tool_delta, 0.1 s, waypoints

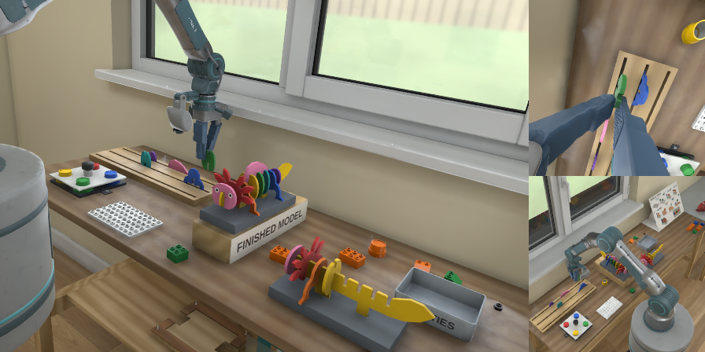R -140 382 1141, 0 100 1, -60 1 -80, 5. Base. Camera 481, 4 35 94, 100 -10 0

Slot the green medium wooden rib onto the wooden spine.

R512505448499500511495 B501500500
